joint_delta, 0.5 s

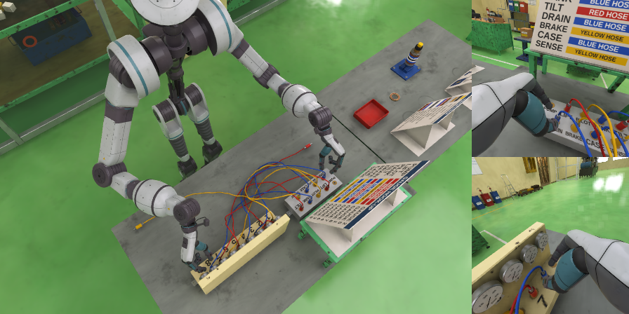R joints 20 37 -16 109 3 -78 109, 700 -379 103, 55 25 -80, 31 -95 -8, 14, tips 21 34 154, 23 82 155, 9 54 93. L joints 17 31 -2 104 33 -61 54, 702 331 107, 29 -54 -79, -86 -52 4, 14, tips 22 -34 153, 23 -82 155, 9 -55 92. Torso joints 562. Base. Camera 1021 -468 1580, -38 30 -88, 62 78 0

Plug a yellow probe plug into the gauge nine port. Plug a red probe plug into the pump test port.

R497500500501499501501501t500500500i500500500m500500500 L496500500500500502500501t500501500i500500500m500500502 B500500500
